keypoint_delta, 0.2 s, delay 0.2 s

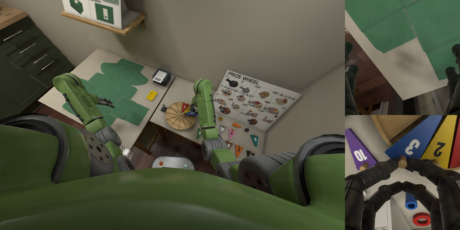R 178 722 385, 9 100 1, -71 5 71, 6, tips 19 -11 146, 18 12 146, -18 5 144, -18 -7 144. L -455 647 340, 0 100 0, 81 0 58, 126, tips 18 74 147, 18 -74 147, -18 -74 147, -18 74 147. Base. Camera 794, 0 90 43, 100 0 0

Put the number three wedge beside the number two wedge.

R499507501496500503506500494t500510495i500485493m500492495r500509496 L500500500 B500500500
